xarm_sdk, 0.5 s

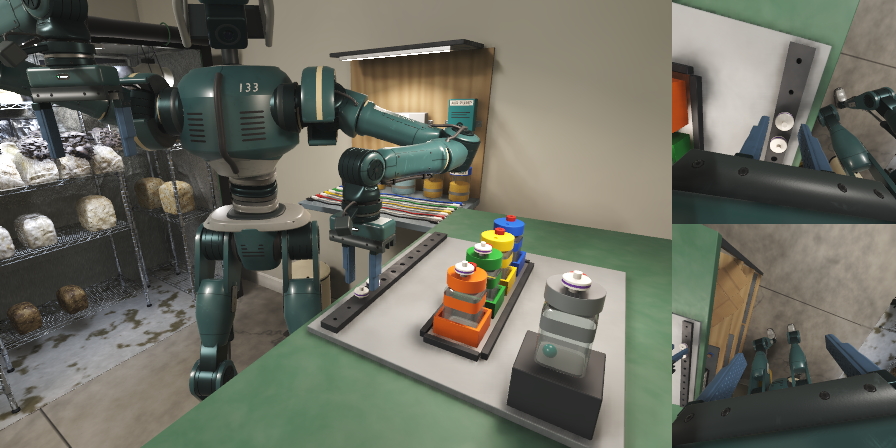R 398 -124 316, 0 0 -100, 0 -100 0, 110. L 362 301 62, 1 -1 -100, -55 -83 0, 41. Base. Camera 973 294 390, -94 -6 -34, -5 100 -3
right.set_servo_cartesian([397.9, -124.1, 316.2, -179.9, 0.0, -0.1])
right.set_gripper_position(850)
left.set_servo_cartesian([361.6, 300.7, 62.0, -179.9, -0.7, -33.5])
left.set_gripper_position(317)
base.move(0.0, 0.0, 0.0)

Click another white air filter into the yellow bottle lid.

left.set_servo_cartesian([361.1, 300.9, 41.4, -179.9, -0.7, -33.5])
base.move(-0.1, 0.1, 0.0)
